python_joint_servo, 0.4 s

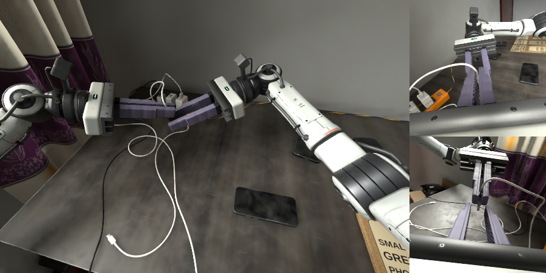R joints 65 3 -44 47 -66 86 -78, 513 118 137, -36 89 -28, 93 37 0, 30. L joints 33 55 -26 108 -66 50 -49, 511 123 170, 35 -90 -25, -93 -36 -2, 6. Torso joints 215. Base. Head 5 44. Camera 152 7 438, 72 6 -69, 9 -100 0
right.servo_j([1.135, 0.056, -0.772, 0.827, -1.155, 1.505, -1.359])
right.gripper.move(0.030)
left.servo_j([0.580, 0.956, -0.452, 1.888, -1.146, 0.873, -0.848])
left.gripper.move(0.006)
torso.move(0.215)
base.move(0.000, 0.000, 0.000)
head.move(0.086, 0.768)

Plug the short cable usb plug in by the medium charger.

right.servo_j([1.149, 0.119, -0.750, 0.823, -1.135, 1.546, -1.363])
left.gripper.move(0.000)
base.move(0.000, 0.000, -0.001)
head.move(0.087, 0.766)
